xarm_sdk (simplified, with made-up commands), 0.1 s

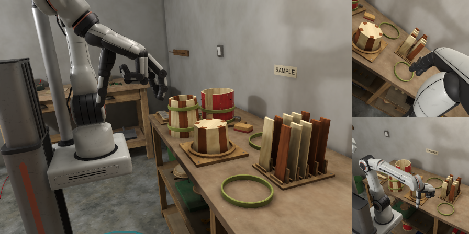R 193 -316 350, 0 0 -100, 100 0 0, 136, tips 21 -14 176, 34 145 178, 9 147 178, -14 57 94, -30 55 85. Base. Camera 126 -1004 494, 25 92 -30, 96 -29 -8
arm.set_servo_cartesian([192.5, -316.0, 349.7, 179.9, -0.1, 89.9])
arm.set_gripper_position(850)
arm.move_thumb(21.3, -14.0, 175.7)
arm.move_index(33.8, 144.8, 178.2)
arm.move_middle(8.7, 146.6, 177.9)
arm.move_ring(-13.8, 56.6, 94.1)
arm.move_little(-30.4, 55.4, 85.3)
base.move(0.0, 0.0, 0.0)

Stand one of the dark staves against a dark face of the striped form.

arm.set_servo_cartesian([210.2, -318.0, 350.5, 180.0, 0.0, 90.0])
arm.set_gripper_position(734)
arm.move_thumb(21.3, -3.0, 176.7)
arm.move_index(33.8, 133.8, 178.2)
arm.move_middle(8.7, 134.6, 177.9)
arm.move_ring(-13.7, 56.7, 93.8)
arm.move_little(-30.2, 55.4, 84.8)
